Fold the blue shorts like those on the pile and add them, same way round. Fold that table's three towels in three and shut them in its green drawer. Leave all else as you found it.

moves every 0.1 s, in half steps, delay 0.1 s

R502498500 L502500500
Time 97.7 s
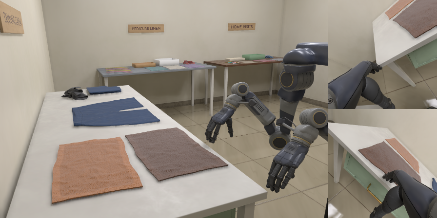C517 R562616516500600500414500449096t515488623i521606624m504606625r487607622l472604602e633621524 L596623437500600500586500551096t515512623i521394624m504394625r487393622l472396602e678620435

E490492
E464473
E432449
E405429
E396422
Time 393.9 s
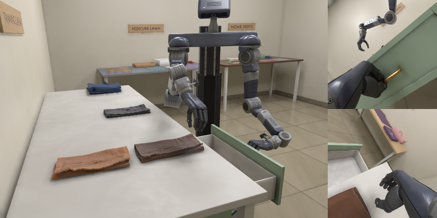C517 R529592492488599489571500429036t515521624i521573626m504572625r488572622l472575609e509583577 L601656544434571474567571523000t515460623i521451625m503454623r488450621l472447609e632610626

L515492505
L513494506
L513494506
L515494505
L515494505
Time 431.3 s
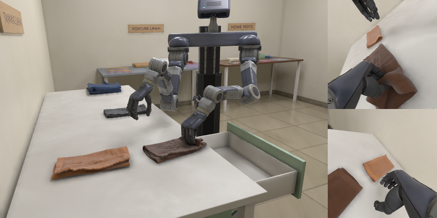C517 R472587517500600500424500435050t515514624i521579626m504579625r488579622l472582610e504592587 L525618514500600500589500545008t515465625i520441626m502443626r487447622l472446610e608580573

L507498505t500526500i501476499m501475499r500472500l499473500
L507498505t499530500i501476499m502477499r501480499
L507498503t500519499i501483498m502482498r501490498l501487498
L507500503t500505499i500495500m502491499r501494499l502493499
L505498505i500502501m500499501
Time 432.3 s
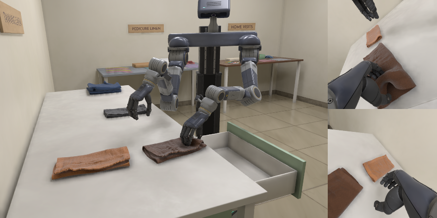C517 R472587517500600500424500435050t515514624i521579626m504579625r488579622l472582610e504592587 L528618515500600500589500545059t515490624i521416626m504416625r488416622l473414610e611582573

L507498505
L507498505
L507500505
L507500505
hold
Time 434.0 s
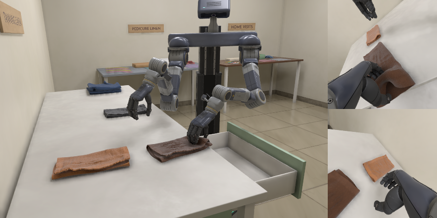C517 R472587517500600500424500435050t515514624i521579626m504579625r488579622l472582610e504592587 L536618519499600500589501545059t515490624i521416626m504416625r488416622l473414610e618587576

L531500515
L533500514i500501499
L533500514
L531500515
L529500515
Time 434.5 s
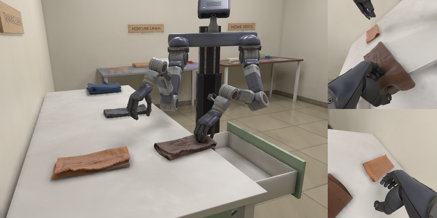C517 R472587517500600500424500435050t515514624i521579626m504579625r488579622l472582610e504592587 L545619523499600500589501545059t515490624i521417625m504416625r488416622l473414610e625592582

L531494515
L531490515m500501500
L525484512i500500501
L516478509
L511472506
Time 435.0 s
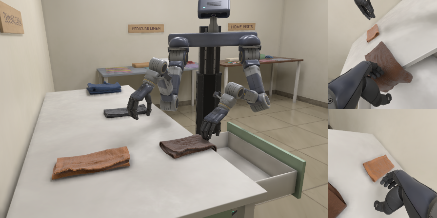C517 R472587517500600500424500435050t515514624i521579626m504579625r488579622l472582610e504592587 L552616526499600500589501545059t515490624i521417625m504417625r488416622l473414610e628594584

L507468505
L505472503
L502478502m500499500
L502486502
hold
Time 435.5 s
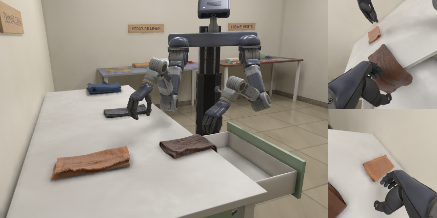C517 R472587517500600500424500435050t515514624i521579626m504579625r488579622l472582610e504592587 L553609526499600500589501545059t515490624i521417626m504417625r488416622l473414610e628593582

hold
hold
hold
hold
hold
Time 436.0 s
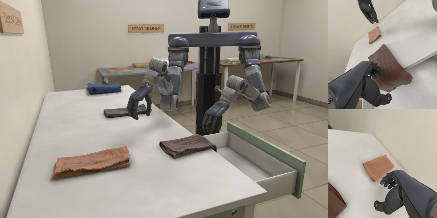C517 R472587517500600500424500435050t515514624i521579626m504579625r488579622l472582610e504592587 L553609526499600500589500545059t515490624i521417626m504416625r488416622l473414610e628593582

hold
hold
hold
hold
hold
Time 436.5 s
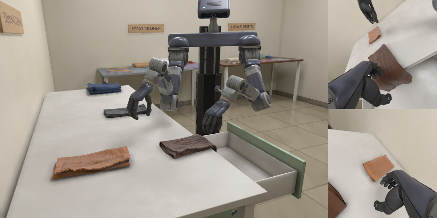C517 R472587517500600500424500435050t515514624i521579626m504579625r488579622l472582610e504592587 L553609526499600500589500545059t515490624i521417626m504416625r488416622l473414610e628593582

hold
hold
B505495504
B516485512
B526475520
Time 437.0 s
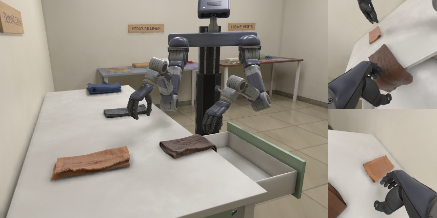C517 R472586514500600499425499434050t515514624i521579626m504579625r488579622l472582610e502592583 L553609524499600500589501546059t515490624i521417626m504416625r488416622l473414610e627593580

R493508493 B531470523
B529472522
B520480515
L505494509498500500500 B508492506
L509492513
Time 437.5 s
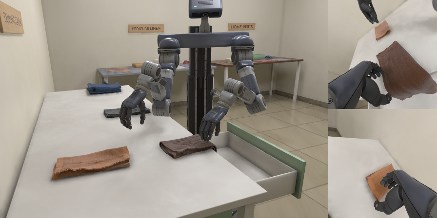C517 R467588493501600501429501429050t515514624i521579626m504579625r488579622l472582610e495592566 L547610509500600501586500552059t515490624i521417626m504416625r488416622l473414610e619593572

hold
hold
hold
hold
hold
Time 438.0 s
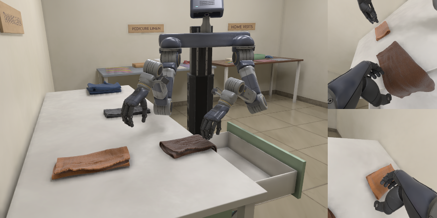C517 R469587495500600500429500429050t515514624i521579626m504579625r488579622l472582610e495592567 L549609510500600500586500552059t515490624i521417626m504416625r488416622l473414610e619593572

hold
hold
hold
R508502499500492500500t500502500i500499500r500498500l500497500 L504498500500494500500t500494500i500505500m500505500r500505500l500503500
R518508498500484500500t500506500i500497500m500498500 L506498499500486500500
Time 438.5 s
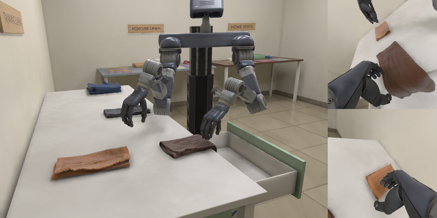C517 R469587495500600500431500428050t515515624i521579626m504579625r488579622l472581610e495592567 L549609510500600500585500553057t515490624i521418626m504417625r488417622l473415610e619593572

R530512499502476500500t500502500l500498500 L510496501502480500500t500494500m500505500r500505500
R538514500502470500500t500506500i500497500 L512494501502474500500m500501500r500503500l499504499
R540514498502468500500t500499500i500499500m500499500 L512496499502472500500t501488499i500506499m500503499
R538516498502468500500 L512496499502472498500t500498500i500503500m500501500
R538516496502466500500t500497500i500501500 L512496499502470498500t500491499i500507499m500504500
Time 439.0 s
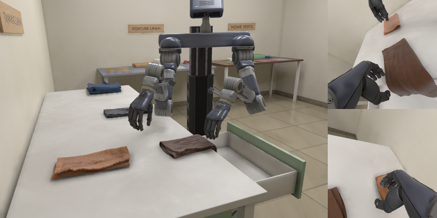C517 R479592494500600502453502412043t515518624i521576626m504577625r488577622l472579609e496595570 L552608510500600502570499572039t516478624i521425625m504423625r488422622l472421609e619594574

R538516496502466500500 L512496499502470500500t499505501i500498501m500500501
R540518498502468500500 L514496499502472500500i500497500
R540518498502468500500 L514496499502472498500i500496500m500499500
R540516498502466500500 L512496499502472498500
R538516498502466500500 L512496501502472498500
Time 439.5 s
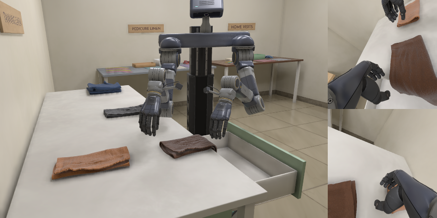C517 R489597493499600504484504401045t515517624i521577626m504577625r488577622l472579610e497597573 L555608509500600504547496588045t515483625i521423625m504423625r488422622l472421609e617595575

R538516498502468498500 L512496501502472500500
R540516496502468498500 L514496499502472500500
R540516496502466500500 L514496499502472498500
R540516498500466500500 L512496499502472498500
R540516498500468500500 L512496499502470500500
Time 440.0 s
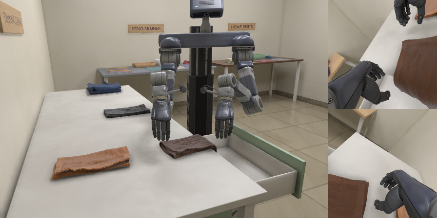C517 R500602491498600505516506401045t515517624i521577626m504577625r488577622l472579610e498597573 L558607508500600506522494597045t515483625i521423625m504423625r488422622l472421609e615595575

R538516498502468500500 L512496499502470500500
R538516496502466500500 L512496499502472498500
R540516496502466500500 L514496499502472498500
R540516498502468500500 L514494499502472500500
R538516498502470500500 L512494499502472500500
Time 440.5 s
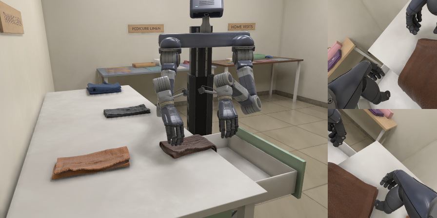C517 R510607490495600507545508411045t515517624i521577626m504577625r488577622l472579609e498596572 L561606507499600508494492600045t515483625i521423625m504423625r488422622l472421609e612594573

R530512499502474500500 L510496501502478498500
R522508500500480498500 L508498501502484498500
R512504501500490498500
hold
hold
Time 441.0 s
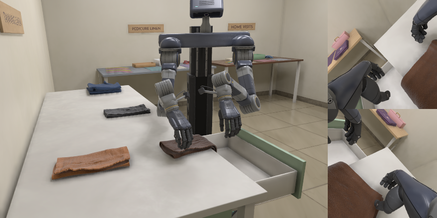C517 R515609489495600507558508419045t515517624i521577626m504577625r488577622l472579609e499595571 L563606507499600509482491598045t515483625i521423625m504423625r488422622l472421609e610593572

hold
hold
hold
R498498502
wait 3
R506510503
R513522505500502502500
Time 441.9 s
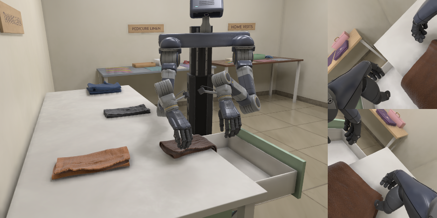C517 R515609489495600507558508419045t515517624i521577626m504577625r488577622l472579610e499596571 L563606507499600509482491598045t515483625i521423625m504423625r488422622l472421609e610593572

R511528507
R507528505500502500500
R504528502
R502526502
R500516502
